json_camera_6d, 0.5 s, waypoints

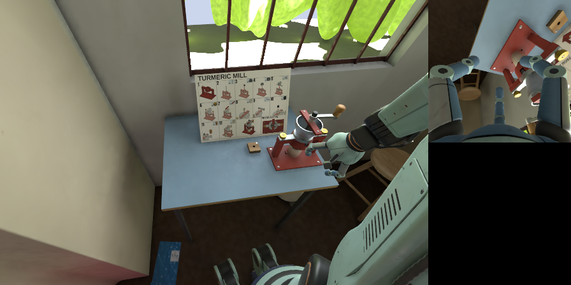R 371 55 628, -4 37 93, -13 -92 37, 80, tips 0 -48 146, 41 24 146, -42 24 146. Base. Camera 676, 0 -64 -77
{"arm": {"position": [0.371, 0.055, 0.628], "rotation": [-0.991, 0.109, -0.083, -0.132, -0.921, 0.366], "gripper": 0.080, "thumb": [0.000, -0.048, 0.146], "index": [0.041, 0.024, 0.146], "middle": [-0.042, 0.024, 0.146]}, "base": [0.000, 0.000, 0.000]}

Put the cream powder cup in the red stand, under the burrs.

{"done": true}
